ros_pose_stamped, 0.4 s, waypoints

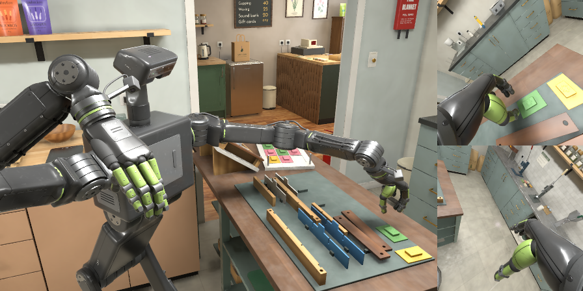R 361 -299 396, 0 0 -100, 100 0 0, 96, tips 15 -12 123, 21 106 124, 4 106 125, -13 107 122, -28 104 102. L 649 449 92, -1 -1 -100, -60 -80 1, 35, tips 15 -22 124, 23 -72 126, 6 -72 126, -10 -40 66, -21 -39 60. Base. Camera 791 -625 687, -57 74 -36, 80 60 -3
right_pose: {position: {x: 0.3608, y: -0.2986, z: 0.3961}, orientation: {x: -0.707, y: -0.707, z: -0.001, w: 0.003}}
right_gripper: {position: 0.0960}
right_thumb: {thumb_x: 0.0150, thumb_y: -0.0120, thumb_z: 0.1231}
right_index: {index_x: 0.0211, index_y: 0.1056, index_z: 0.1242}
right_middle: {middle_x: 0.0040, middle_y: 0.1063, middle_z: 0.1253}
right_ring: {ring_x: -0.0125, ring_y: 0.1067, ring_z: 0.1216}
right_little: {little_x: -0.0281, little_y: 0.1044, little_z: 0.1022}
left_pose: {position: {x: 0.6491, y: 0.4487, z: 0.0916}, orientation: {x: 0.949, y: -0.316, z: -0.004, w: 0.005}}
left_gripper: {position: 0.0355}
left_thumb: {thumb_x: 0.0148, thumb_y: -0.0215, thumb_z: 0.1240}
left_index: {index_x: 0.0232, index_y: -0.0716, index_z: 0.1256}
left_middle: {middle_x: 0.0064, middle_y: -0.0724, middle_z: 0.1256}
left_ring: {ring_x: -0.0098, ring_y: -0.0404, ring_z: 0.0663}
left_little: {little_x: -0.0215, little_y: -0.0389, little_z: 0.0598}
base: {forward: 0.0000, left: 0.0000, turn_left: 0.000}

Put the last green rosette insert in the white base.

right_pose: {position: {x: 0.3608, y: -0.2986, z: 0.3961}, orientation: {x: -0.707, y: -0.707, z: 0.000, w: 0.001}}
right_thumb: {thumb_x: 0.0149, thumb_y: -0.0120, thumb_z: 0.1231}
left_pose: {position: {x: 0.6643, y: 0.4351, z: 0.0476}, orientation: {x: 0.952, y: -0.308, z: -0.001, w: 0.001}}
left_gripper: {position: 0.0351}
left_thumb: {thumb_x: 0.0149, thumb_y: -0.0218, thumb_z: 0.1241}
left_ring: {ring_x: -0.0098, ring_y: -0.0406, ring_z: 0.0655}
left_little: {little_x: -0.0213, little_y: -0.0388, little_z: 0.0599}
base: {forward: 0.0001, left: -0.0004, turn_left: 0.000}
